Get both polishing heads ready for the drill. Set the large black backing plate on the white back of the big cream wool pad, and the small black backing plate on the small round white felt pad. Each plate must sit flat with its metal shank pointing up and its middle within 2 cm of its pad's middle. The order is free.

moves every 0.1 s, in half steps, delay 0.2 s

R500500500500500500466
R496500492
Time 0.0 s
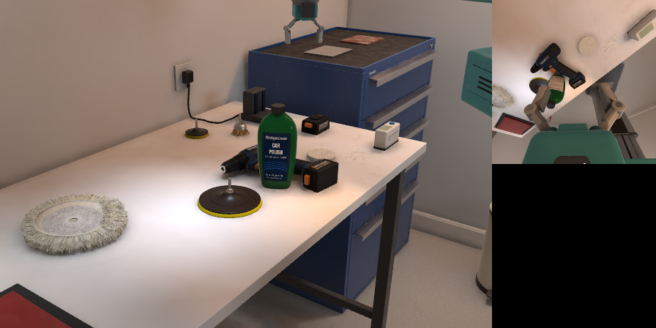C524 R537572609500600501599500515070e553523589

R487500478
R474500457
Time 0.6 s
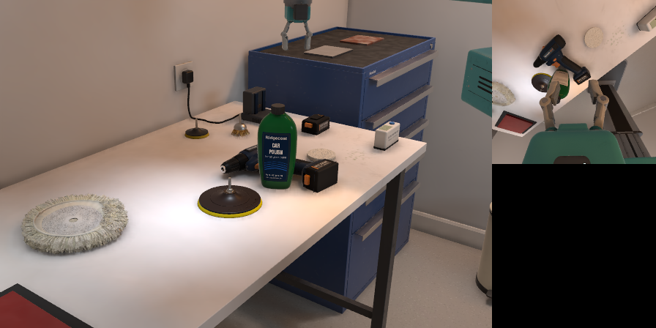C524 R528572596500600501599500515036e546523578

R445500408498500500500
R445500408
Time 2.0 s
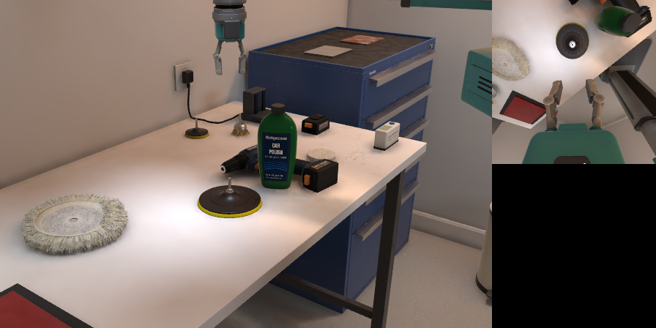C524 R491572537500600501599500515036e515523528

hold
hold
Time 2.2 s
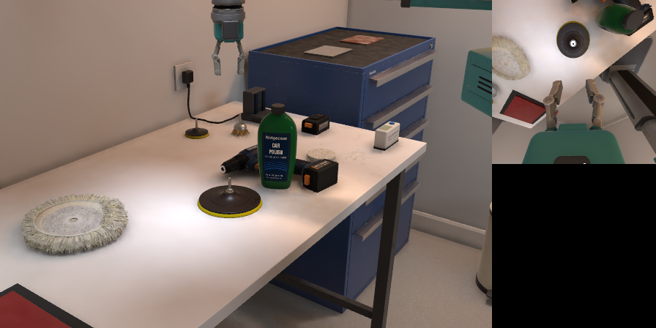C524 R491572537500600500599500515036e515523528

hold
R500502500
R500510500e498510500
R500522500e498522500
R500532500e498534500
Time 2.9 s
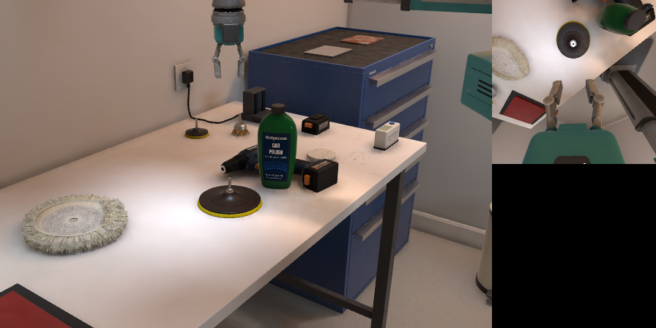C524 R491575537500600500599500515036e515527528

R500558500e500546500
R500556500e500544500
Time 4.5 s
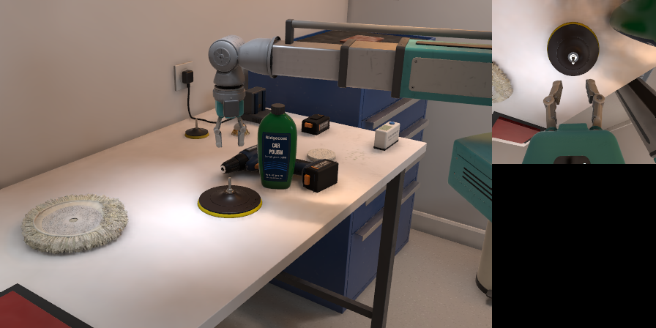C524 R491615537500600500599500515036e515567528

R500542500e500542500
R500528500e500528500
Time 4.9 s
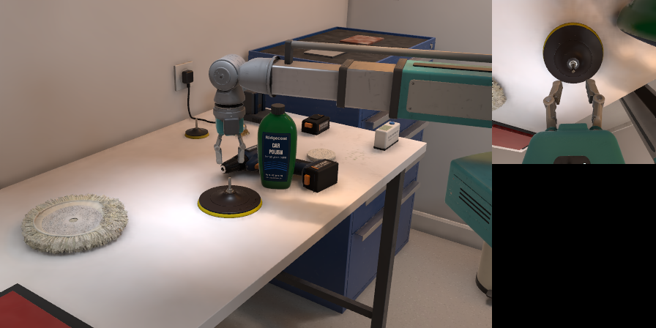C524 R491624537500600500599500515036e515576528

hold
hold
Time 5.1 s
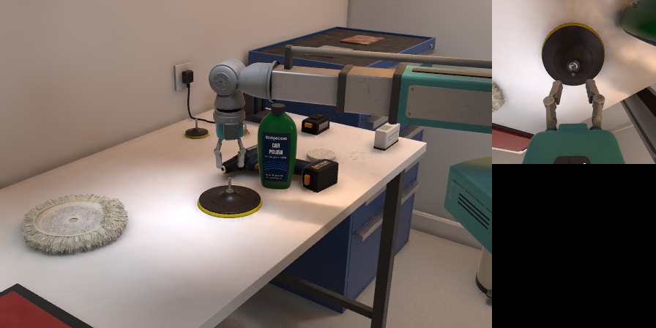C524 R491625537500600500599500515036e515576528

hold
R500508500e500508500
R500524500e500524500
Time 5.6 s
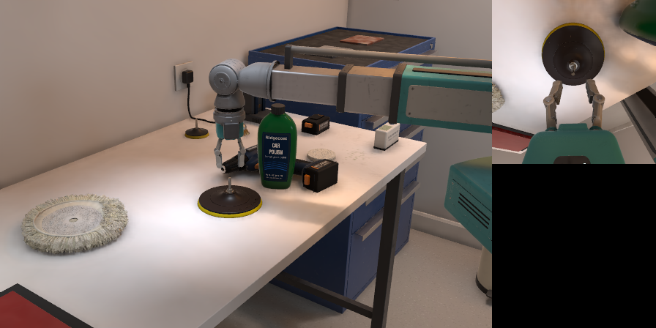C524 R491626537500600500599500515036e515578528

R500548500e500546500
R500538500e500538500
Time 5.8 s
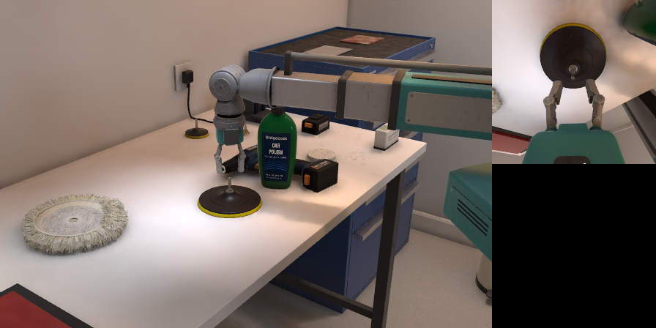C524 R491630537500600500599500515036e515583528

R500522500e500522500
hold
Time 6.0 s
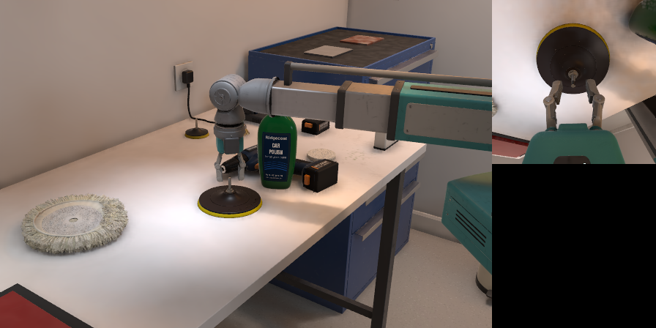C524 R491635537500600500599500515036e515587528

hold
R500498500500500500464
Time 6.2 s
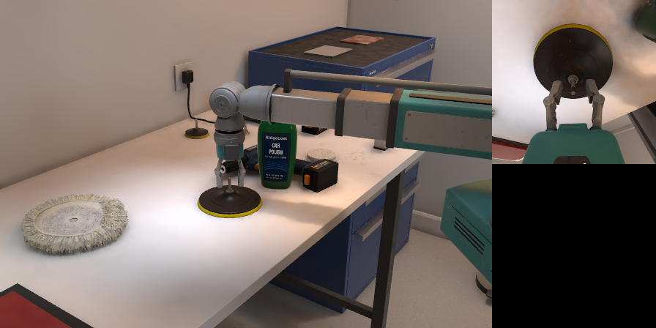C524 R491637537500600500599500515036e515588528

hold
hold
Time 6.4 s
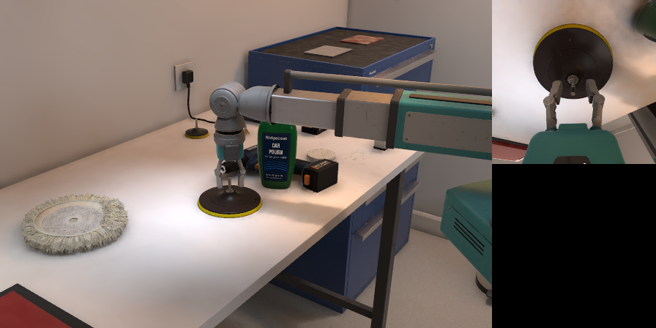C524 R491637537500600500599500515036e515588528

hold
hold
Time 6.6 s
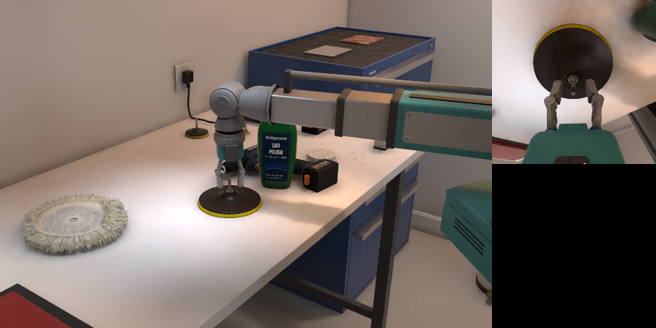C524 R491637537500600500599500515028e515588528

hold
hold
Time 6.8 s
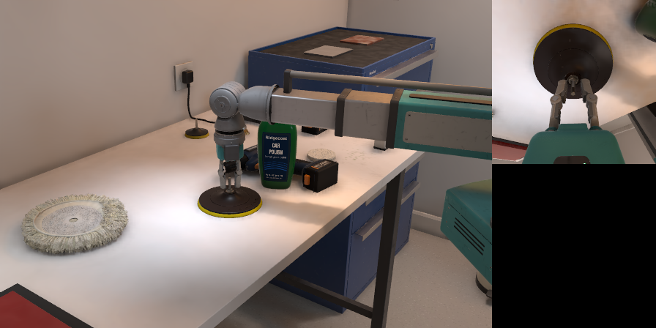C524 R491637537500600500599500515016e515588528

hold
hold
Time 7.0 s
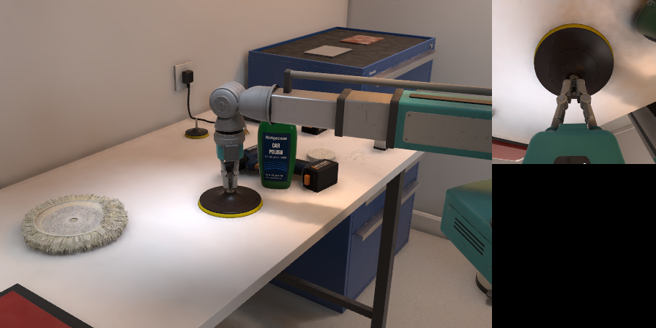C524 R491637537500600500599500515006e515588528

hold
R502498500
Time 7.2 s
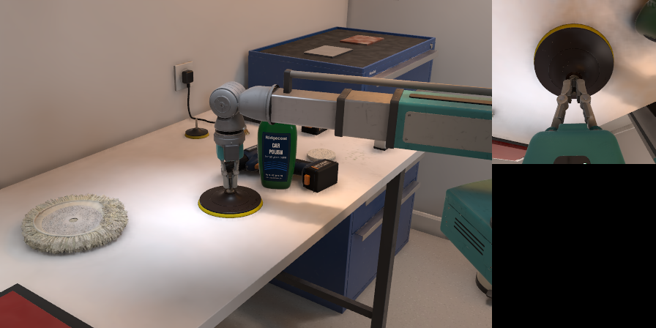C524 R491637537500600500599500515005e515588528

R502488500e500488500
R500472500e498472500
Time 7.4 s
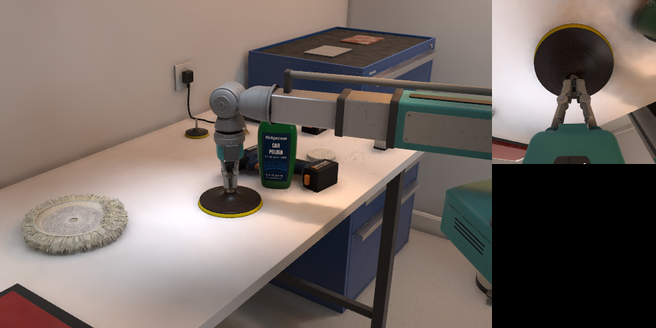C524 R491637537500600500599500515005e515588528

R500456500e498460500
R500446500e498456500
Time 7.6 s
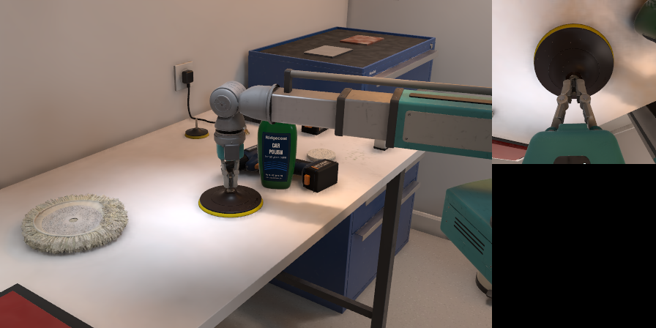C524 R491636537500600500599500515005e515587528

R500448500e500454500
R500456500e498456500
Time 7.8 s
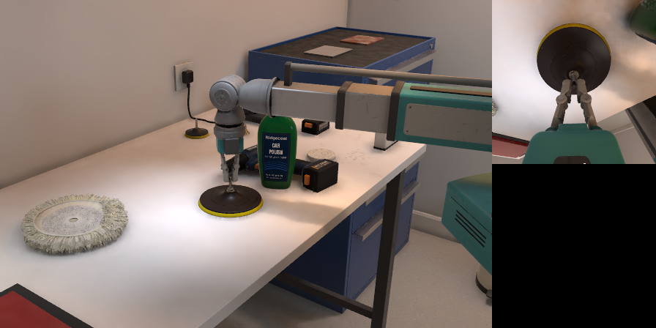C524 R491631537500600500599500515007e515580528

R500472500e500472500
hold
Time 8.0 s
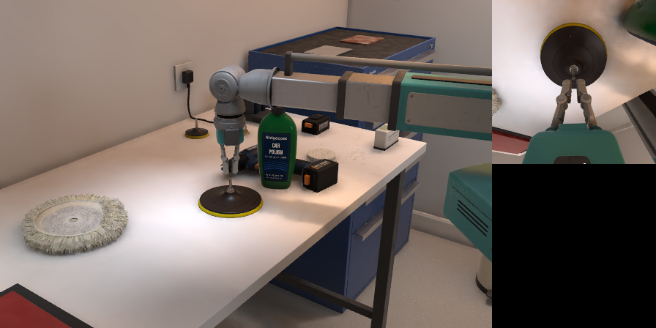C524 R491627537500600500599500515006e515578528

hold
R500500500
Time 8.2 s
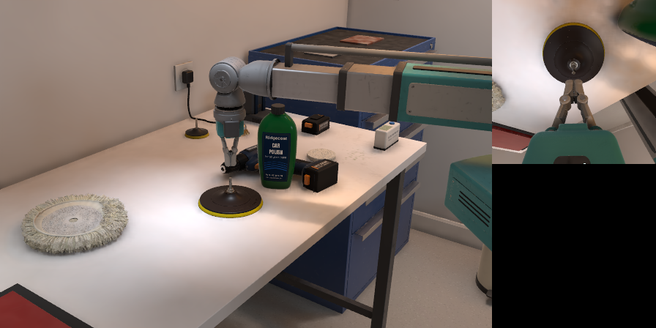C524 R491623537500600500599500515000e515574528

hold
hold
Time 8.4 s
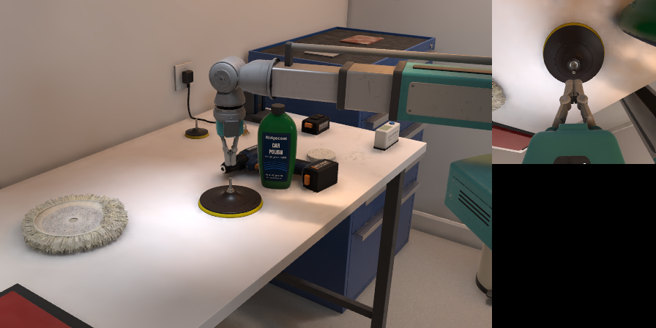C524 R491623537500600500599500515000e515574528

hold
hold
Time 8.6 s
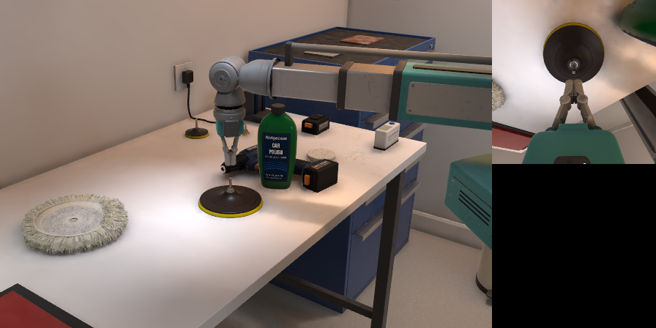C524 R491623537500600500599500515000e515574528

R500498500500500500536
hold
R500500500
hold
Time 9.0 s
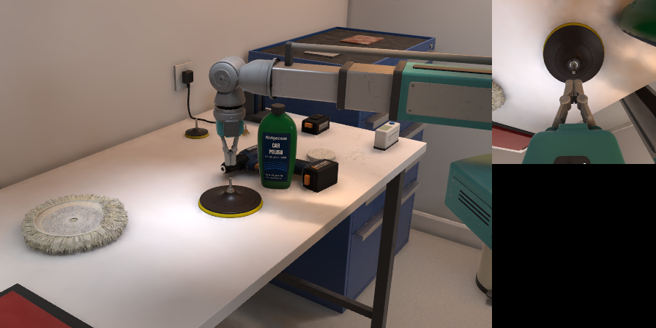C524 R491623537500600500599500515000e515574528

hold
hold
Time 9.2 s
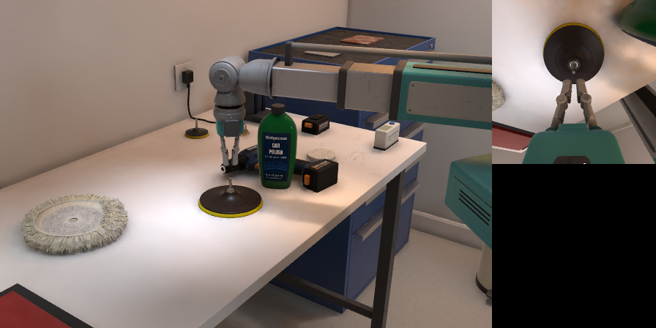C524 R491623537500600500599500515015e515574528

hold
hold
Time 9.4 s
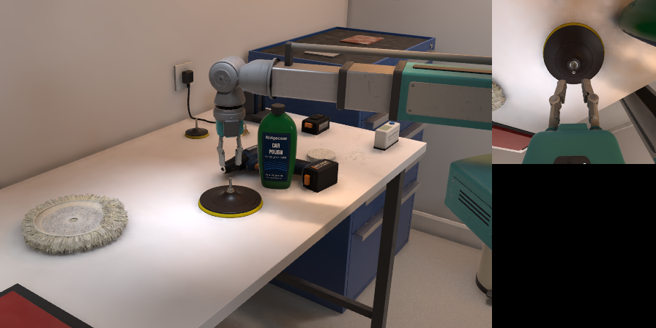C524 R491623537500600500599500515032e515574528

hold
hold
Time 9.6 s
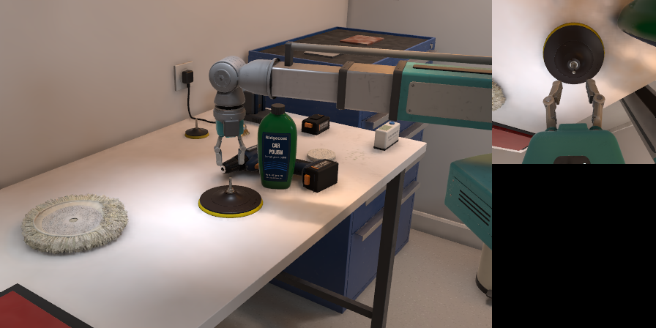C524 R491623537500600500599500515036e515574528

R500502500
R500512500e500512500
R500528500e500530500
R500544500e500540500
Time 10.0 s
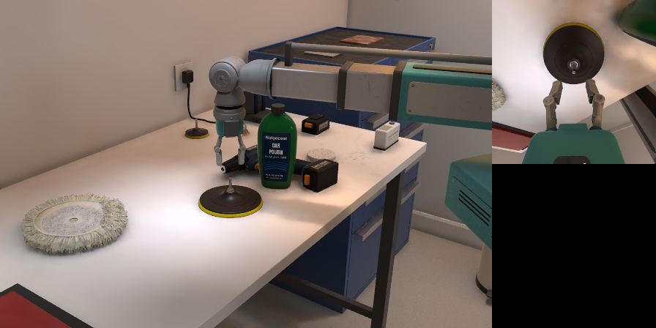C524 R491623537500600500599500515036e515575528

R500552500e500546500
R500552500e500546500
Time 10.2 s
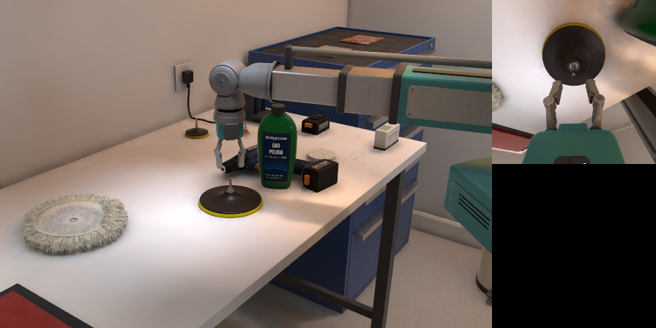C524 R491626537500600500599500515036e515577528

R500544500e500544500
R500528500e500528500
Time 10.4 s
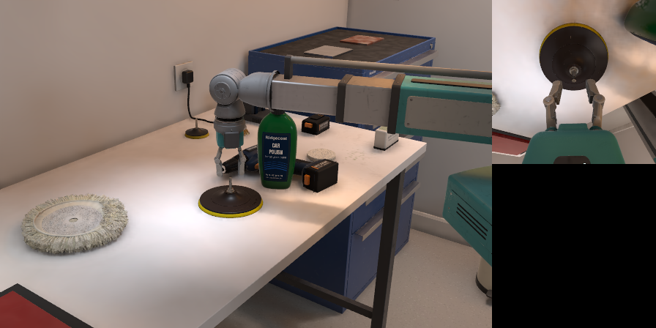C524 R491631537500600500599500515036e515582528

hold
hold
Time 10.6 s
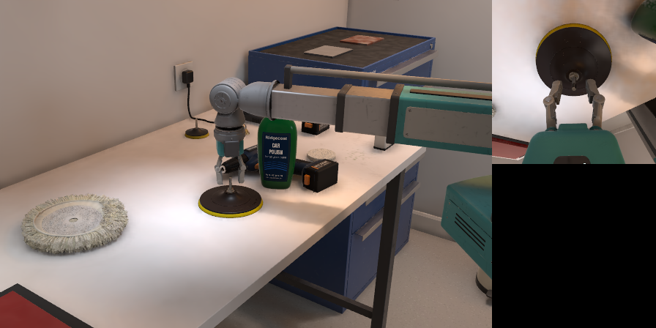C524 R491637537500600500599500515036e515588528

hold
hold
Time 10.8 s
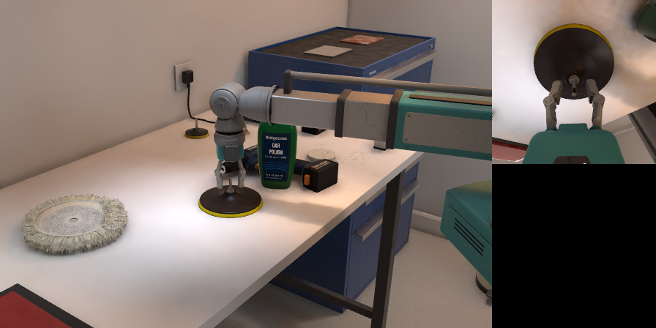C524 R491637537500600500599500515036e515588528

R500500500500500500464
hold
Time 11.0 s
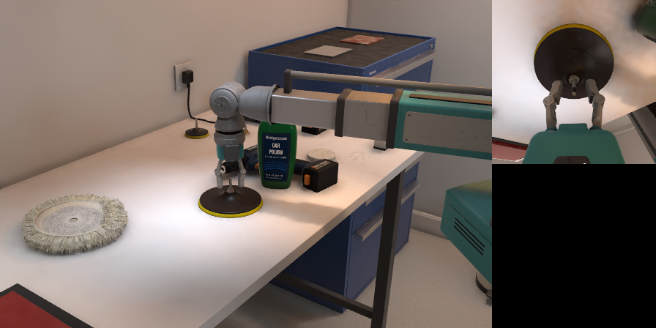C524 R491637537500600500599500515036e515588528

hold
hold
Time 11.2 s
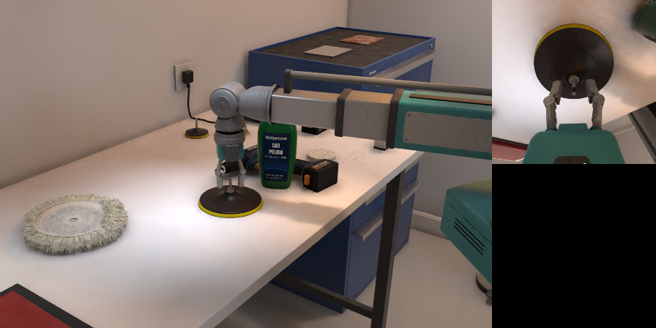C524 R491637537500600500599500515031e515588528

hold
hold
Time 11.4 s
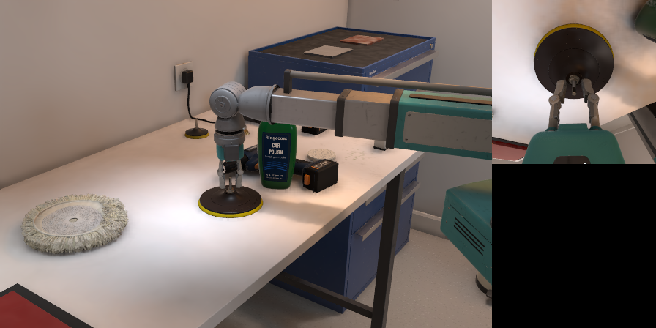C524 R491637537500600500599500515015e515588528

hold
hold
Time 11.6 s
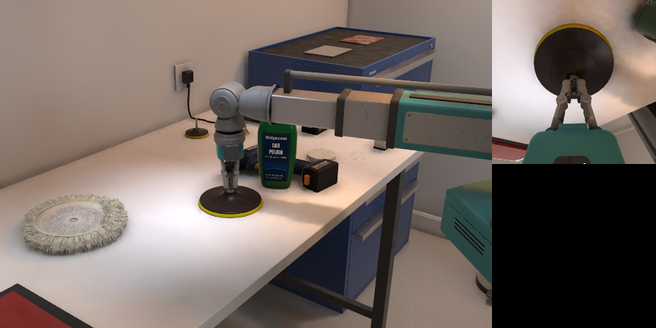C524 R491637537500600500599500515006e515588528

hold
hold
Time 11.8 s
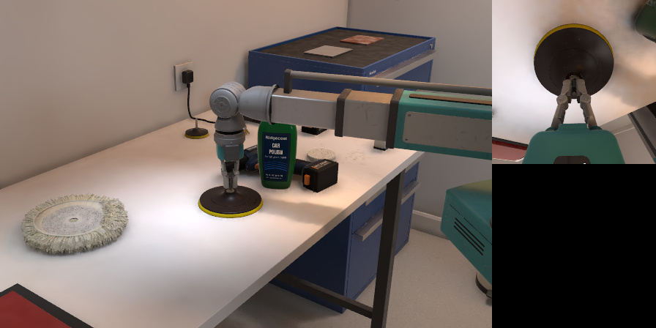C524 R491637537500600500599500515005e515588528

R500496500
R500482500e500482500
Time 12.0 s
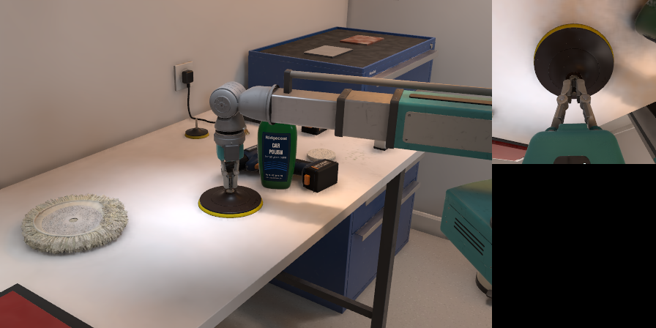C524 R491637537500600500599500515005e515588528

R500464500e500466500
R502452500e500456500
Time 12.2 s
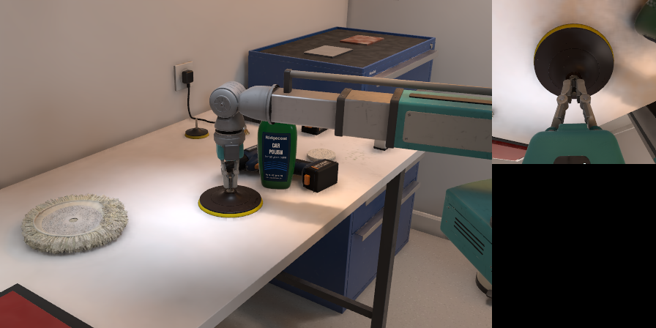C524 R491636537500600500599500515005e515587528

R502446500e500454500
R500450500e500456500
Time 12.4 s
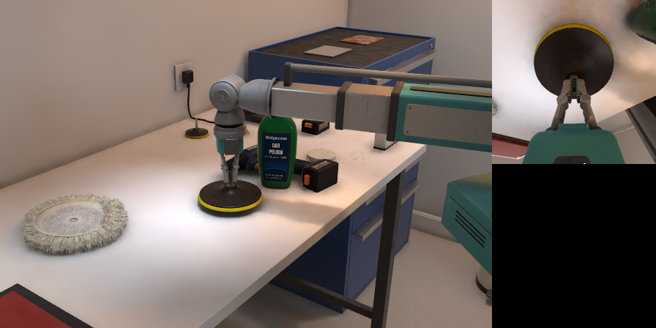C524 R491631537500600500599500515005e515582528

R500462500e500462500
R500480500e500482500
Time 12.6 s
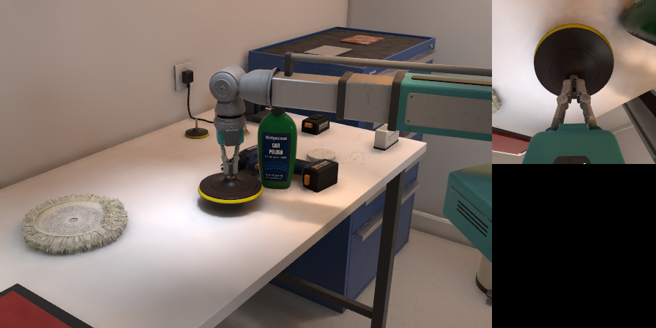C524 R491626537500600500599500515005e515577528

hold
hold
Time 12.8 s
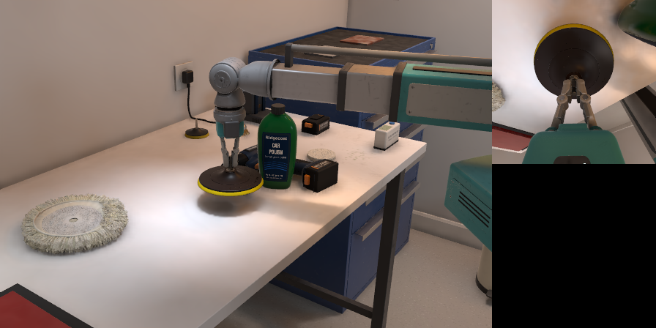C524 R491623537500600500599500515005e515574528

hold
hold
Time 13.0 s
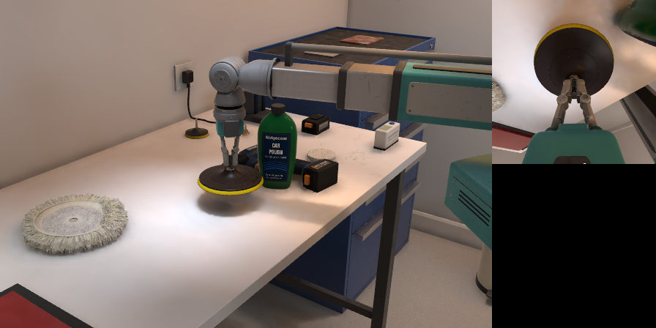C524 R491623537500600500599500515005e515574528

R486498495
R466498487
R439500476
